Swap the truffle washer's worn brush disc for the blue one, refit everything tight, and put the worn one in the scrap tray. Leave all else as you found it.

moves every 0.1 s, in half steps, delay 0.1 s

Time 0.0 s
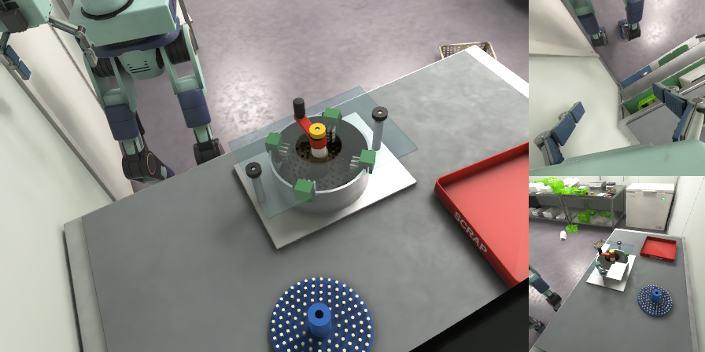C553 R372631426500600499599500512138e373515502

hold
B500501500
B501504500
B503508500
B504512500
B505516500
B506520500
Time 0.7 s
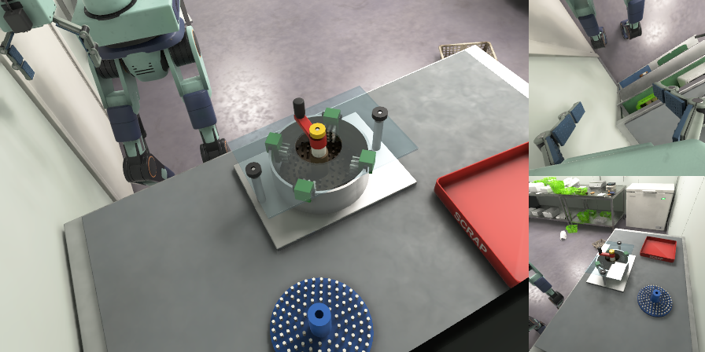C553 R376631426501600499599500512138e378515501

B507523500
B508526500
B510529500
B510532499
B511534499
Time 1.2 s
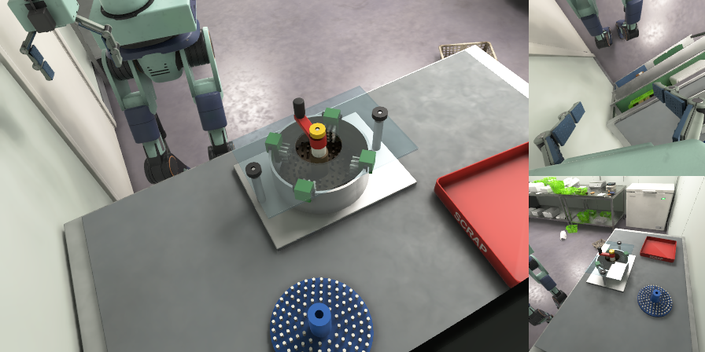C553 R390631423501600499599500512138e394515498

B511535500
B512536500
B512537500
B512538500
B512539500
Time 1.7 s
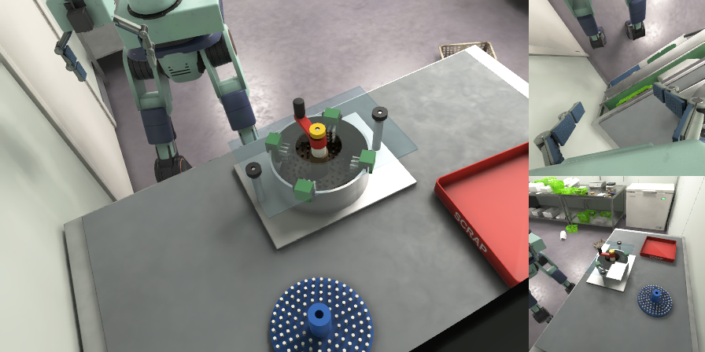C553 R410631419501600499599500512138e414515494

B512538500
B512537500
B511536499
B511535499
B510533500
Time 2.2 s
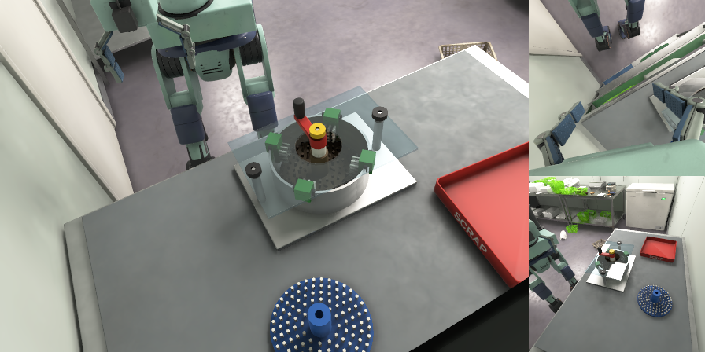C553 R431631415500600499599500512138e435515490

B509530500
B509527500
B508524500
B507521500
B505518500
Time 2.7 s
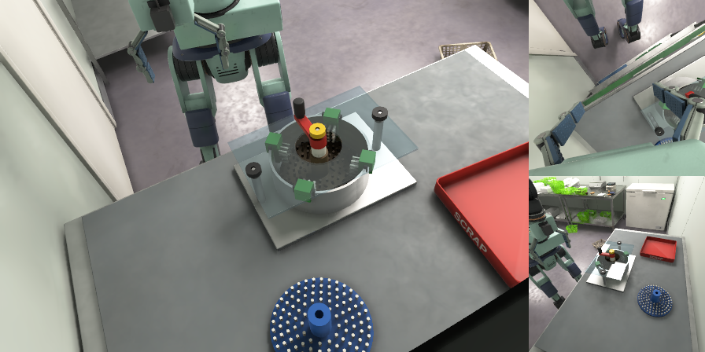C553 R447631412500600499599500512138e449515487

B504514500
B503510500
B502506500
hold
hold
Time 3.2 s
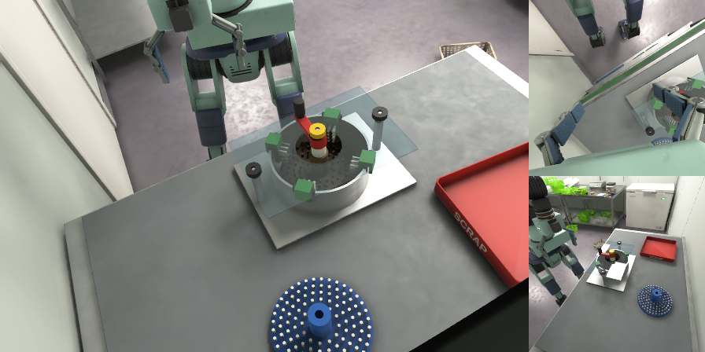C553 R453631411500600499599500512138e454515486

hold
hold
hold
R516500491500498500486
R536500480500494500460
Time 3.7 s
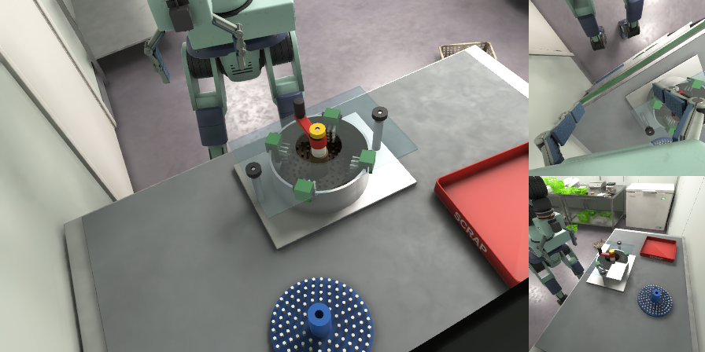C553 R454631410501600499599500512137e454515486

R561500466499490502460
R578500455500486500460
R591498448500484500460
R597498444500484500460
R601500445500484500460
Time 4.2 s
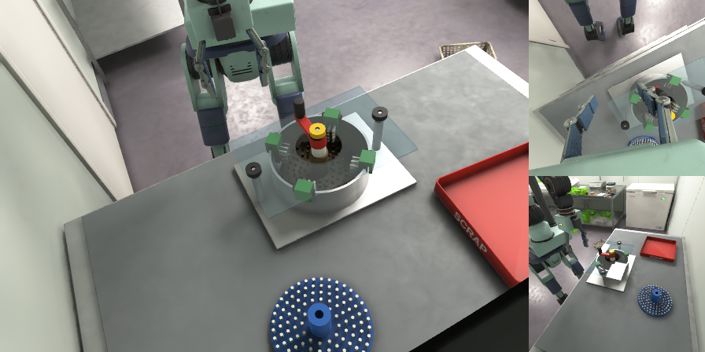C553 R475631398499600500597501525073e458517473

R601500445501484498473
R596500448499484497500
R589504449498486499500
R574512460498488499500
R558518467498490499500
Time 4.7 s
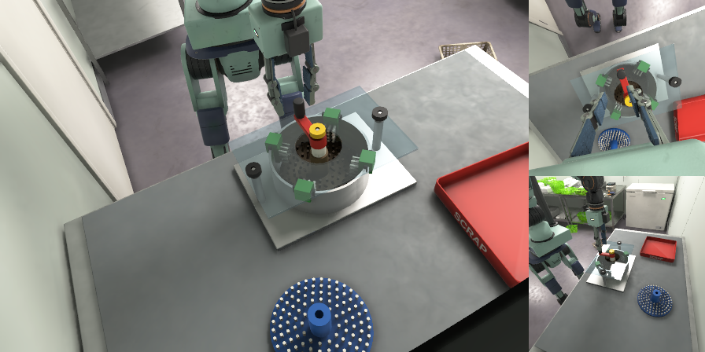C553 R500632385499600500593500538046e466523456

R537516478499494497500
R525512486499496497500
R514508493
R510506495
R505502498500500500500
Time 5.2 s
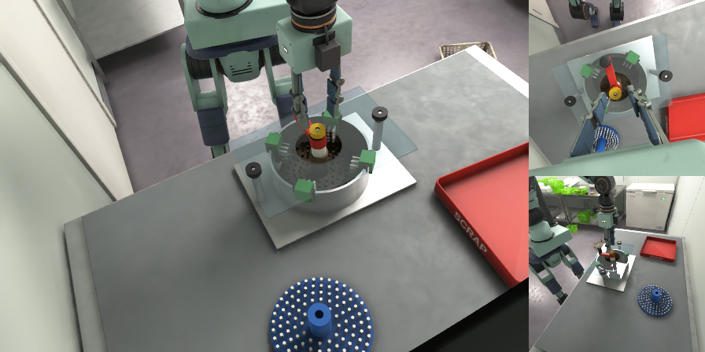C553 R507635381500600500591500541046e469527451

hold
hold
hold
R500494500500516500500
R499488497501536498500
R499488497501562498500
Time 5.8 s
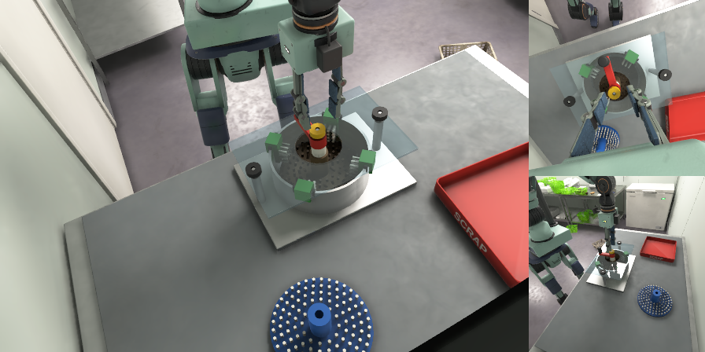C553 R507634381500600500594500533046e470526451

R496492499500586500500
R498494499500600500500
R499492497500604500497
R497492497499606502500
R499492497499608502500
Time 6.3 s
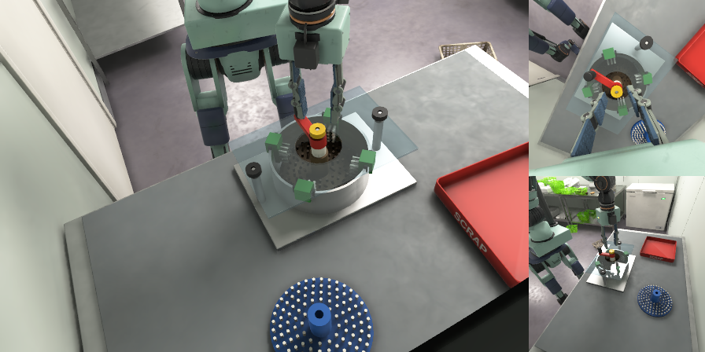C553 R507632381501600500587499451044e473526454

R499494497500608500500
R497494497500610500500
R497494497500608500500
R499494497500604500500
R498502499499590502500
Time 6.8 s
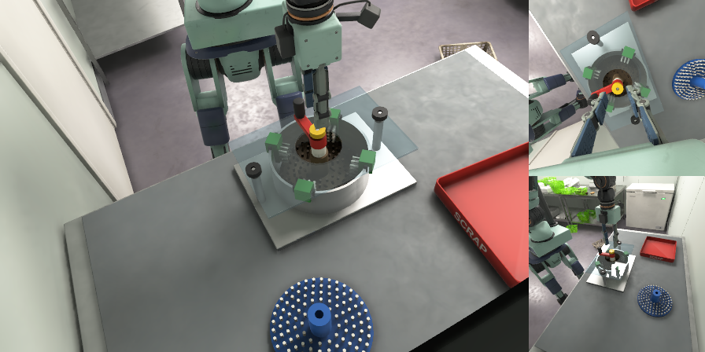C553 R506630380501600500505500400043e477526456

R498514499499574502500
R498532499500550500500
R498546499500530500500
R500546500500514500500
R500534500
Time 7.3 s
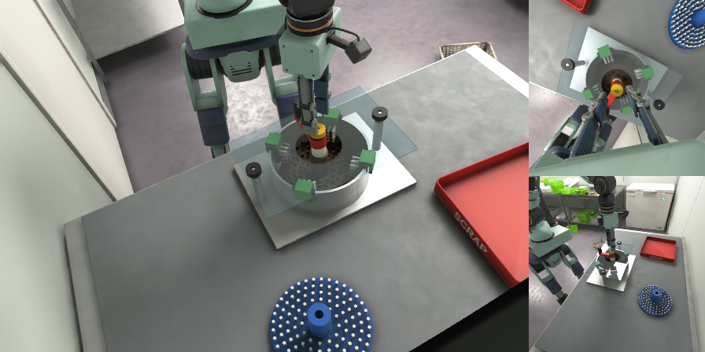C553 R506637380501600500455500411043e481528454

R500522500
R500514500500498500476
hold
R500502500
hold
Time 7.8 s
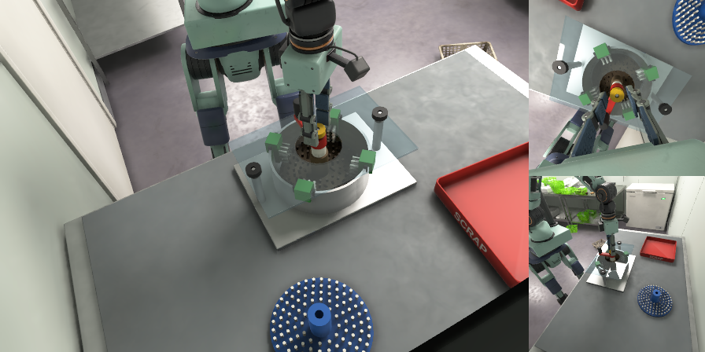C553 R506642380501600500455500411043e482529452

hold
hold
hold
hold
hold
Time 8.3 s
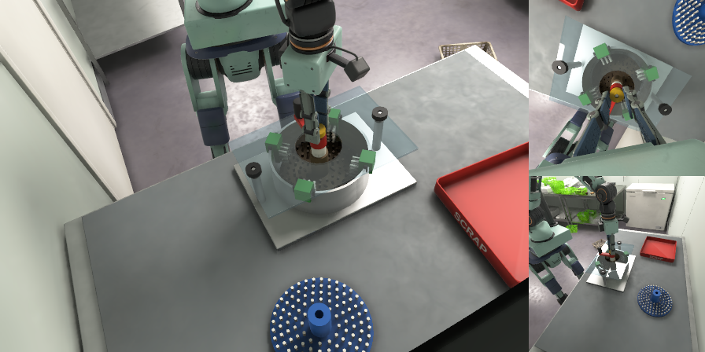C553 R506642379501600500455500411029e482529452

hold
R500500500500450500500
R500500500500400500500
R500500500500382500500
R500500500500378500500
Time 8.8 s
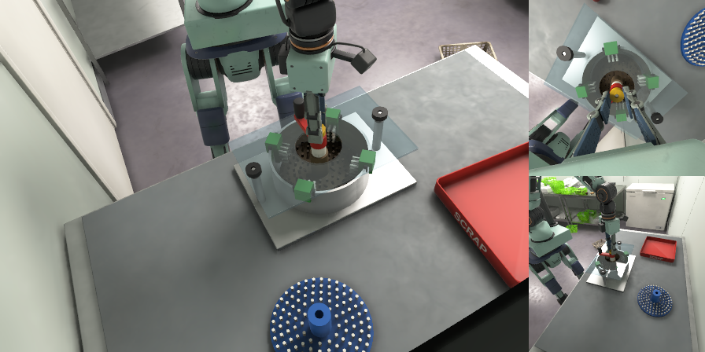C553 R506642379500600500499500400028e478529451

R502500501501378498500
R502500501501380498500
R502500501500380500500
R502500501501382498500
R502500501501380498500
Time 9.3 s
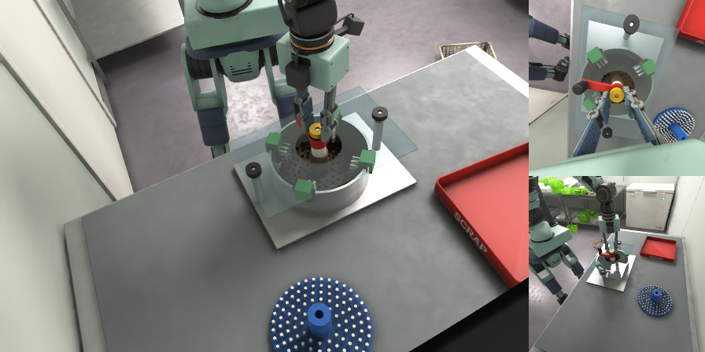C553 R506642379500600500590500456028e472528449

R502500501500380500500
R502500501501380498500
R502500501501380498500
R502500501501380498500
R502500501501380498500
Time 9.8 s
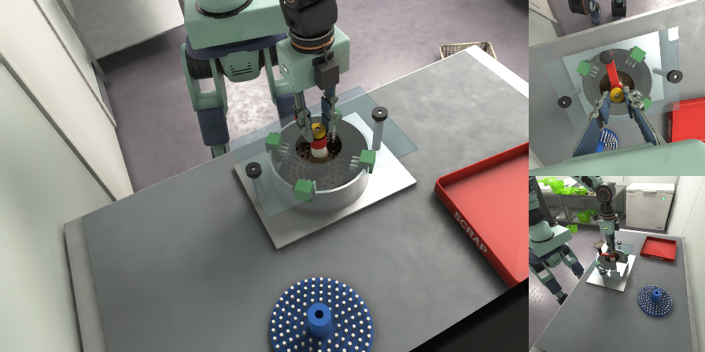C553 R506642379500600500578500562028e466529446

R502500501501380498500
R502500501500380500500
R502500501500380500500
R502500501500380500500e467510480
R502500501501378498500
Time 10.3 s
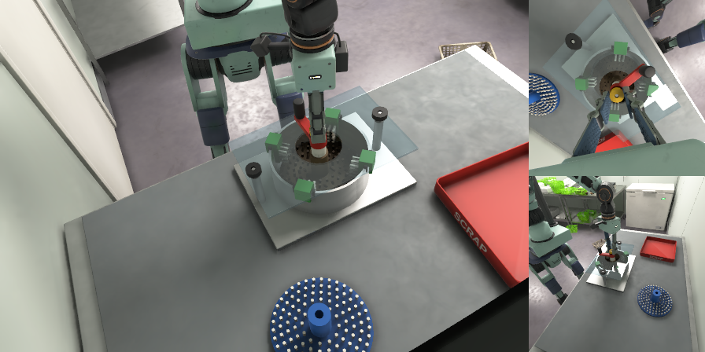C553 R506642380500600499478501597028e459530442

R502500501503380499500
R502500501500382500500
R502500501500390500510
R502500501500430500509
R501500498500474500500
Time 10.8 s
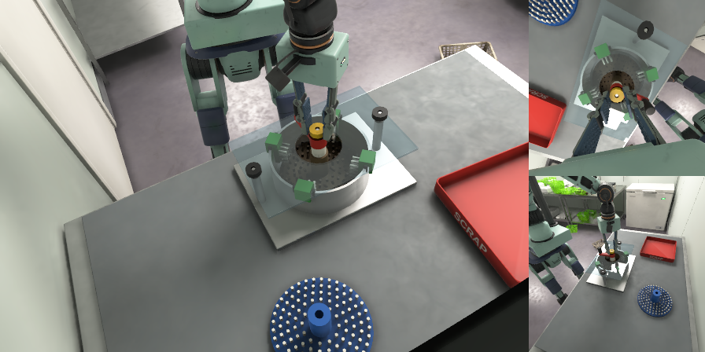C553 R506642380501600500404501529035e452533438

hold
R500500500500510500500
R499502502500550500500
R500500500502594501500
R500500500500616500500
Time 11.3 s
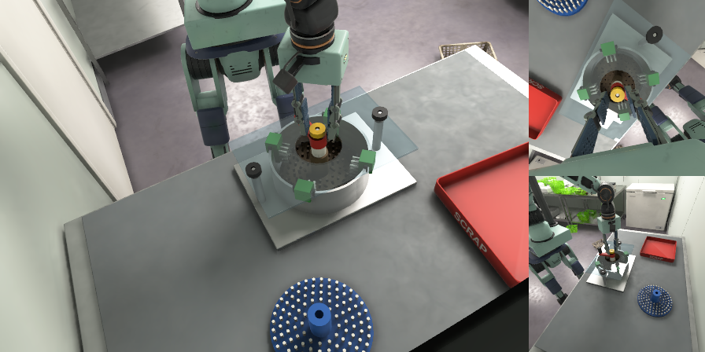C553 R506642380501600500412501548038e455532440

R500500500500620500500
R499500502500622500500
R501498498500622500500
R500500500500620500500
R498500499500618500500
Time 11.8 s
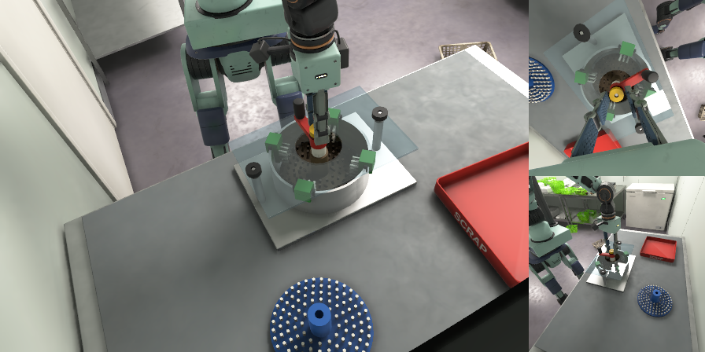C553 R506642380501600500506500600038e462530444

R498500499500618500500
R500500500500620500500
R502500501500620500500
R500500500500620500500
R498500499500620500500
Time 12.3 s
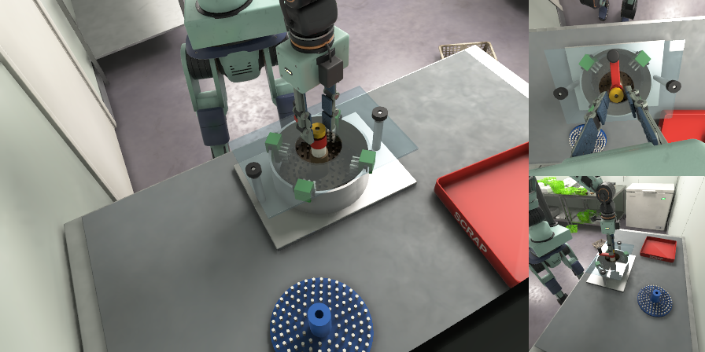C553 R506642380501600500592499540038e469529447

R500500500500620500500
R500500500502620501500
R500500500502618501500
R500500500500620500500
R500500500500622500500
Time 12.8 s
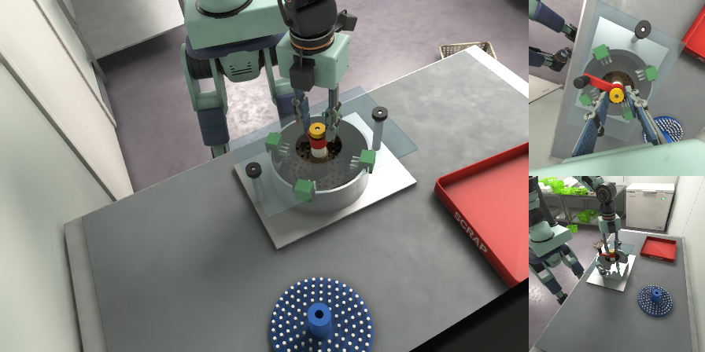C553 R506642379501600500576500434038e475528450

R500500500500622500500
R500500500499620502500
R499500502499618502500
R499500502500610500482
R500500500500570500500
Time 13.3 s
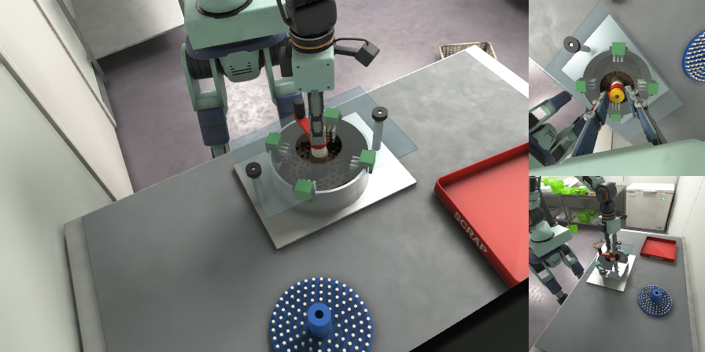C553 R506642380501600500474500404038e481529453

hold
hold
hold
R500500500500500500500
R500500500500492500500
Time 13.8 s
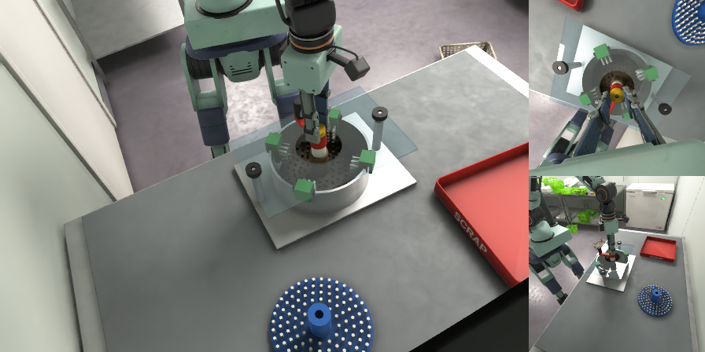C553 R506642379501600500455500411028e482529453

R500500500500450500500
R500500500500404500500
R500500500500386500500
R500500500500382500500
R500500500501380498500
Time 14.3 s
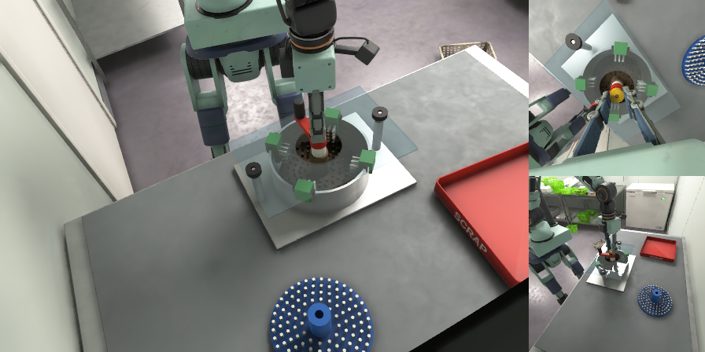C553 R506642379500600500522500402028e478528451

R500500500501380498500
R502500501500378500500
R502500501500380500500
R502500501500378500500
R502500501501380498500e469502486
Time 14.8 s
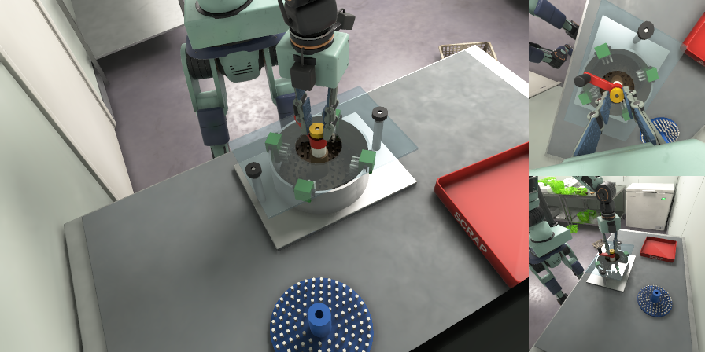C553 R506642380500600500597499478028e472528448

R502500501501380498500
R502500501500380500500
R502500501500380500500
R502500501500380500500
R502500501500380500500
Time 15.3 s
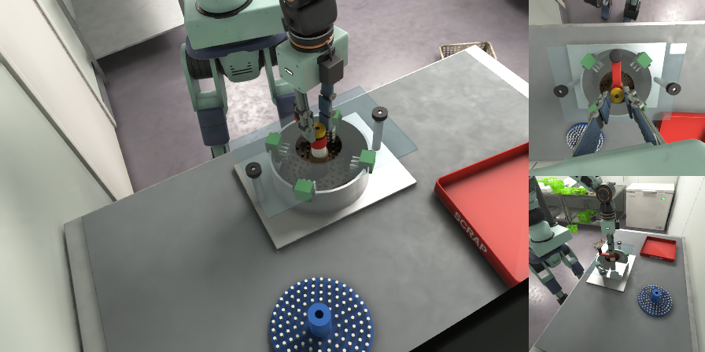C553 R506642380501600499562500578028e464529445

R502500501500380500500
R502500501500380500500
R502500501500380500500
R502500501500382500500
R504500501500380500500
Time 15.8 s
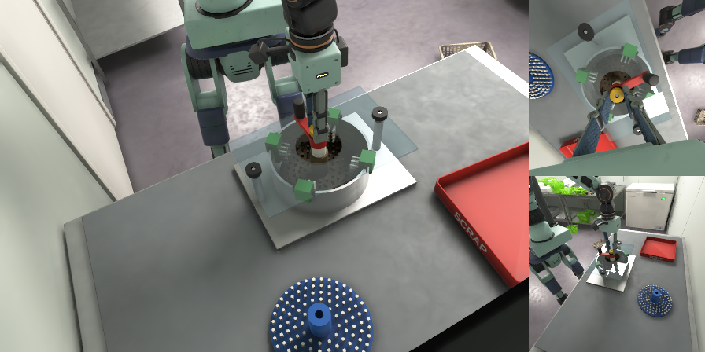C553 R506641380501600499456501590028e458531442

R504500501500380500500
R504500500502390501500
R504500500503432499500
R502500501501476498500
hold
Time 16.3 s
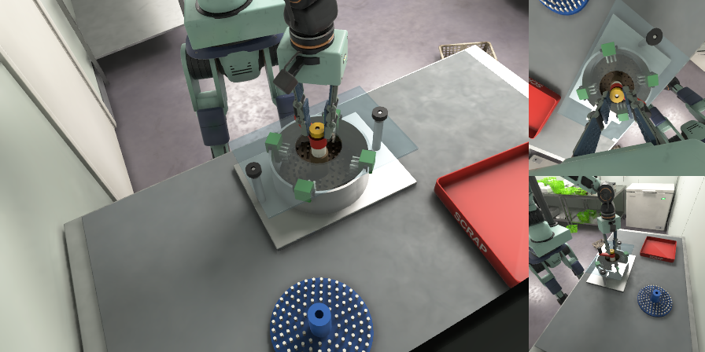C553 R506641379501600500403501525028e452533439

R504500501500500500500
hold
hold
R500500500500500500500
hold
hold
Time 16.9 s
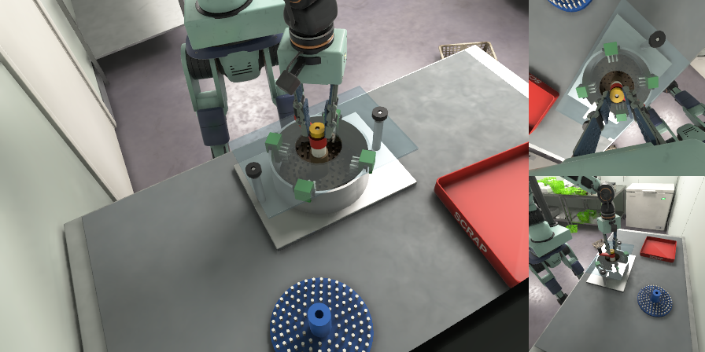C553 R506641379500600500403501523028e452533439

hold
R502500501500500500510
hold
R500500500
hold
R498500499500504500500
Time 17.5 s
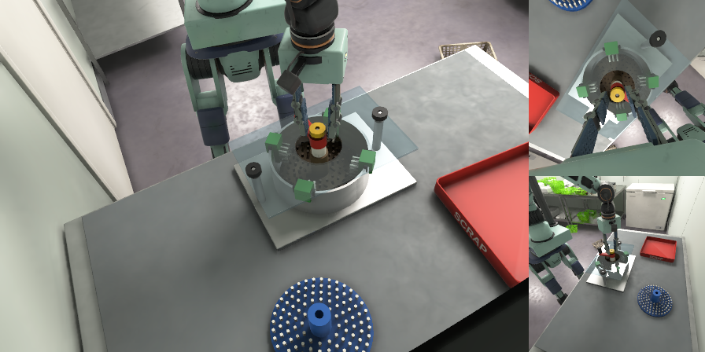C553 R506641380501600500403501523038e453533439

R500500500500542500500
R500500500500590500500
R500500500500614500500
R499500502500618500500
R499500502500620500500
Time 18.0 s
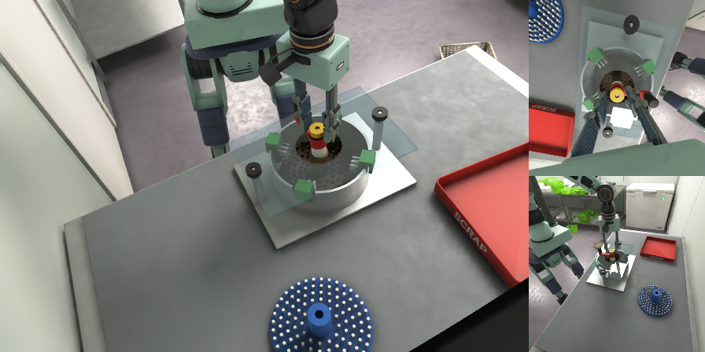C553 R506642380501600500438501578038e458531442

R500500500500620500500
R498500499500620500500
R498500499500618500500
R499500502500620500500
R500500500500620500500
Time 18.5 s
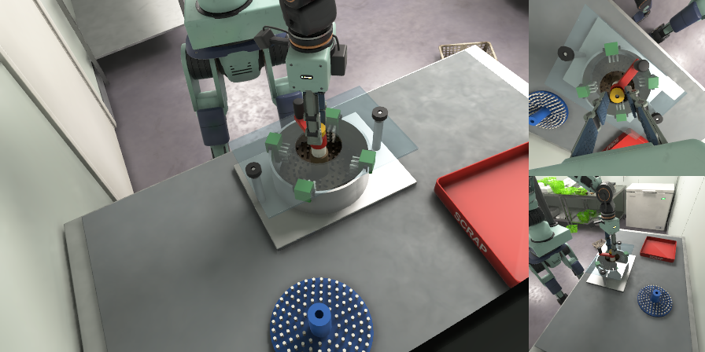C553 R506642380501600500543500590038e465529446

R500500500500620500500
R500500500500618500500
R500500500500618500500
R500500500500618500500
R500500500500620500500
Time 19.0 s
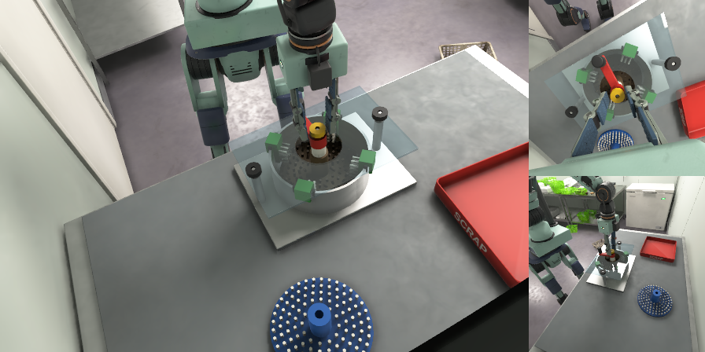C553 R506642380501600500600499500038e471528449

R500500500500620500500
R500500500500620500500
R500500500500620500500
R500500500500618500500
R500500500500622500500
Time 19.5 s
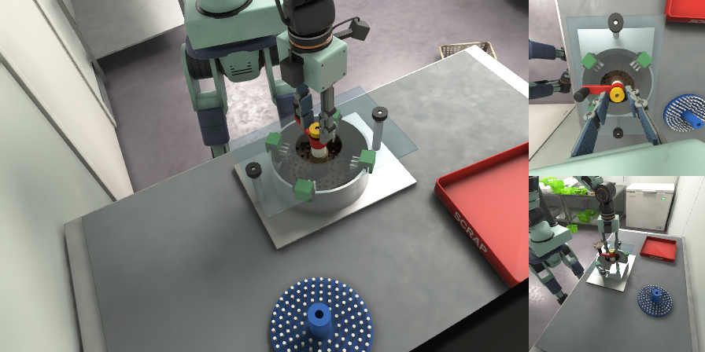C553 R506641380501600500543499410038e478528451

R500500500500618500500
R500500500502614501481
R500500500500578500500
R500500500500534500500
hold
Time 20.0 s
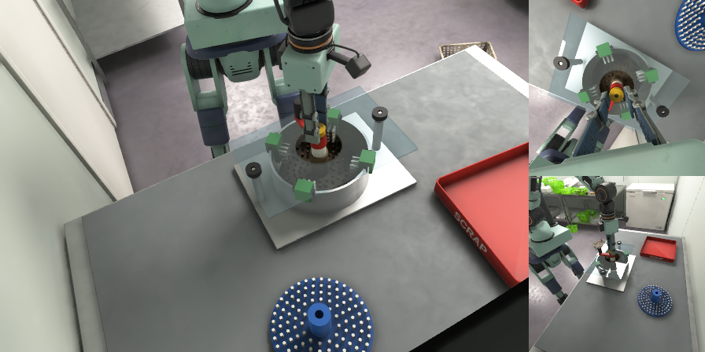C553 R506641380501600500455500411027e482529453

hold
R498500499500498500491
R498500499500496500500
R500500500500460500500
R500500500500412500500
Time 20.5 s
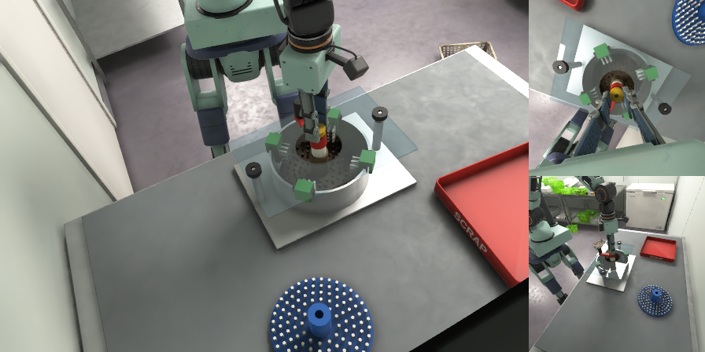C553 R506641380501600500458500409027e481529453

R500500500500386500500
R500500500500380500500
R499500502500380500500
R499500502500382500500
R499500502500380500500
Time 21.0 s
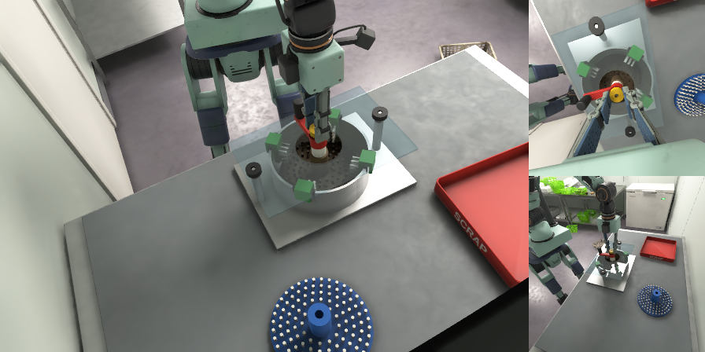C553 R506641379501600500558499419027e476528450

R499500502500378500500
R499500502500380500500
R499500502500380500500
R499500502500380500500
R499500504500380500500
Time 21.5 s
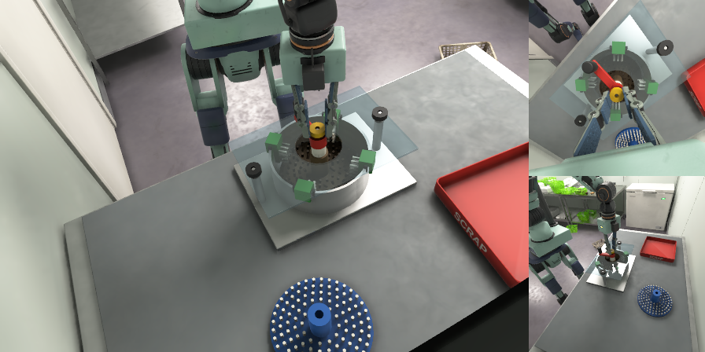C553 R506641379501600500598500518027e470528448

R497500503500380500500e469502486
R497500501500378500500
R497500501500380500500
R497500501500380500500
R497500501500382500500
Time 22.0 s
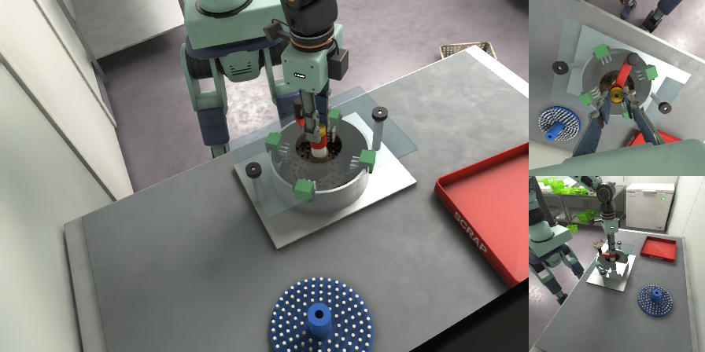C553 R506641379501600499526500597027e462529444

R497500501500382500500
R497500501500380500500
R498500499500380500500
R498500499500380500500
R498500499500384500500
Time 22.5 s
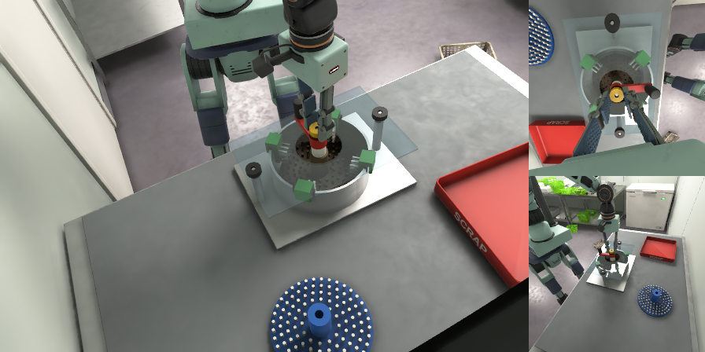C553 R506641380501600500425501566027e455531440

R498500499500420500500
R498500499500468500500
hold
hold
R498500499500502500511
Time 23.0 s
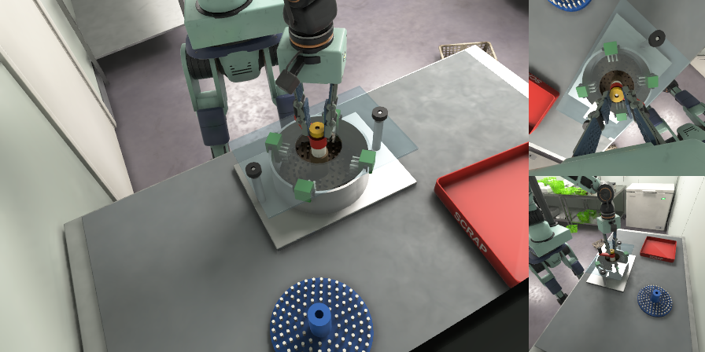C553 R506641380501600500403501524027e453533439

hold
hold
hold
hold
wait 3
R502500501500504500500
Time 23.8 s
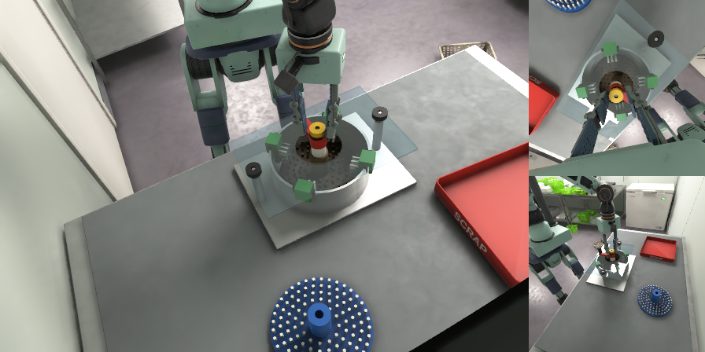C553 R505641380501600500403501524038e453533439

R502500501500540500500
R500500500500586500500
R500500500500614500500
R500500500500620500500
R500500500500620500500
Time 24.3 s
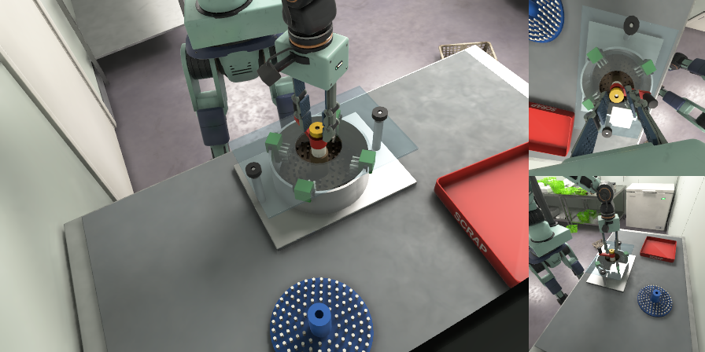C553 R505641380501600500438501578038e458530442

R500500500500618500500
R500500500500620500500
R500500500502622501500
R500500500502620501500
R500500500500620500500
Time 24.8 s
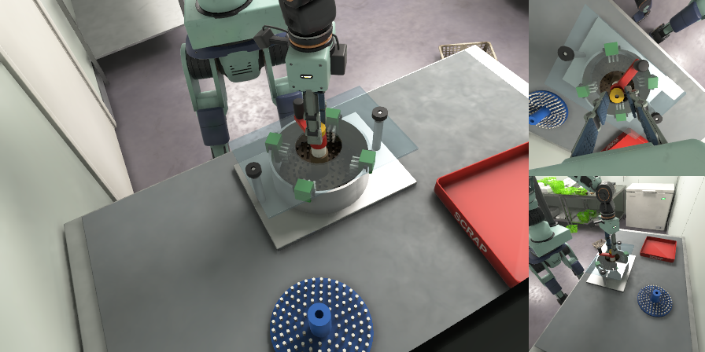C553 R506641380501600500544499590038e465529445

R500500500500618500500
R500500500500618500500
R500500500500618500500
R499500502500622500500
R500500500500622500500
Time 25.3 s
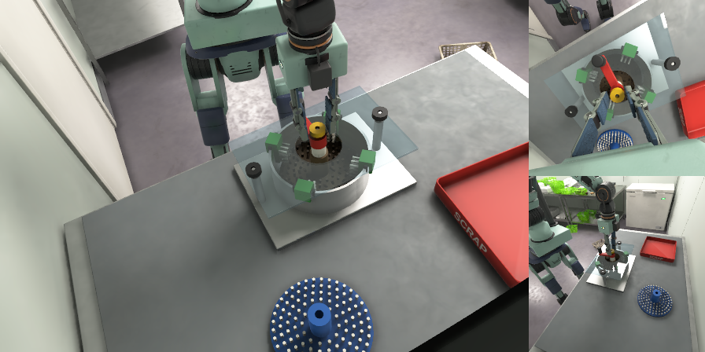C553 R506641380501600500600499500038e471528449

R500500500502620501500
R500500500502620501500
R500500500499620502500
R500500500499618502500
R500500500500620500500
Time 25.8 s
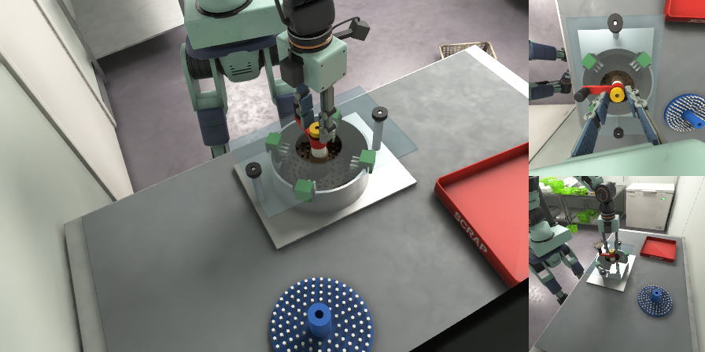C553 R506641380501600500543499410038e478528451

R498500499500620500500
R500500500500616500481
R500500500500578500500
R500500500500532500500
R498500499500506500500
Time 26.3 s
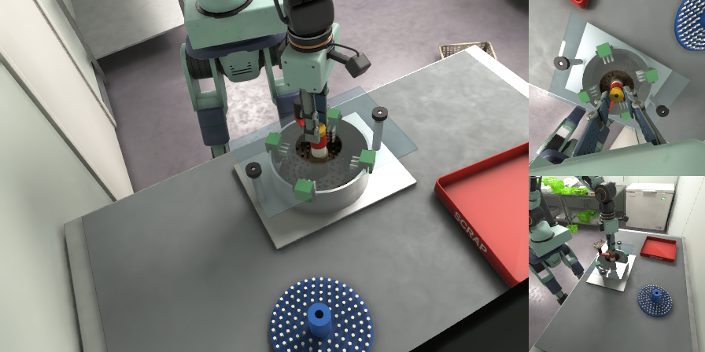C553 R506641380501600500455500411029e482529453

hold
hold
R500500500500496500500
R500500500500460500500
R500500500500412500500
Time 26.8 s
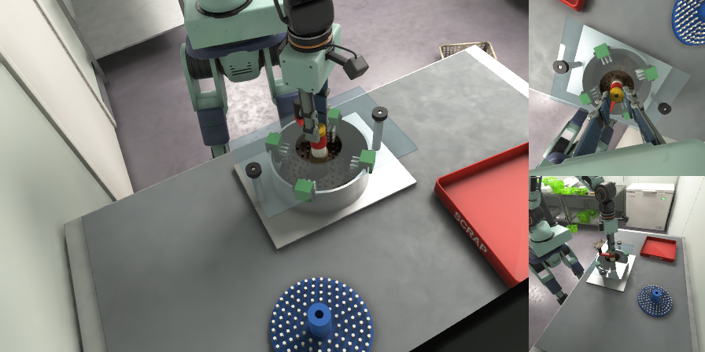C553 R506641380501600500459500409028e482529453

R500500500500388500500
R500500500500380500500
R499500502500378500500
R499500502500378500500
R499500502500380500500
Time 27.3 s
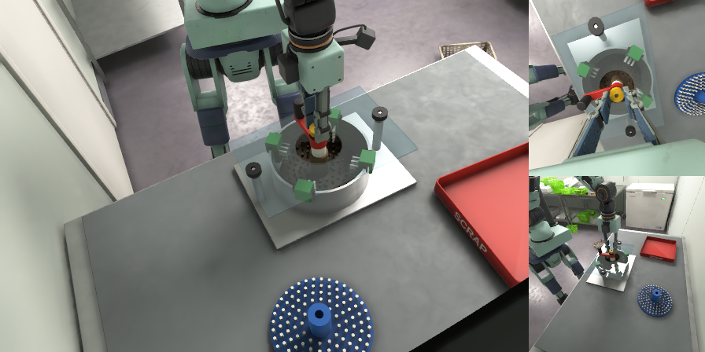C553 R506641379501600500559500419028e476528450

R499500502500382500500e470500488
R499500502501382498500
R499500502501380498500
R499500504500380500500
R499500504500378500500
